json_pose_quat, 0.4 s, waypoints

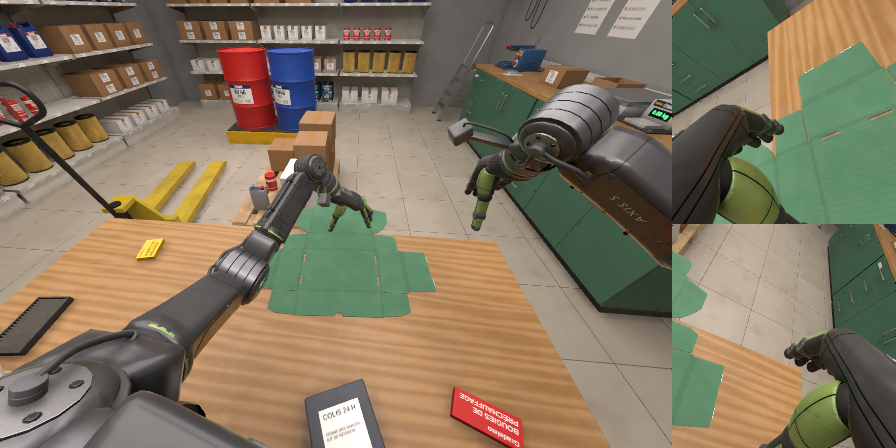R 547 -115 1126, 0 0 -100, 100 0 0, 96, tips 15 -12 123, 21 106 124, 4 106 125, -13 107 122, -28 104 102. L 611 158 933, -1 0 -100, -49 87 0, 96, tips 15 12 123, 21 -105 124, 4 -106 125, -13 -107 122, -27 -102 104. Base. Head 19 42. Camera 100 25 1419, 70 24 -67, 33 -94 0
{"right": {"position": [0.547, -0.115, 1.126], "rotation": [0.000, 0.707, 0.707, 0.001], "gripper": 0.096, "thumb": [0.015, -0.012, 0.123], "index": [0.021, 0.106, 0.124], "middle": [0.004, 0.106, 0.125], "ring": [-0.013, 0.107, 0.122], "little": [-0.028, 0.104, 0.102]}, "left": {"position": [0.611, 0.158, 0.933], "rotation": [0.004, 0.255, -0.967, 0.001], "gripper": 0.096, "thumb": [0.015, 0.012, 0.123], "index": [0.021, -0.105, 0.124], "middle": [0.004, -0.106, 0.125], "ring": [-0.013, -0.107, 0.122], "little": [-0.027, -0.102, 0.104]}, "base": [0.000, 0.000, 0.000], "head": [0.333, 0.737]}

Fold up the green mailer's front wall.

{"right": {"position": [0.538, -0.047, 1.110], "rotation": [-0.175, 0.732, 0.652, 0.088]}, "left": {"position": [0.615, 0.159, 0.931], "rotation": [0.006, 0.256, -0.967, 0.001], "thumb": [0.015, 0.012, 0.124], "little": [-0.029, -0.105, 0.102]}}
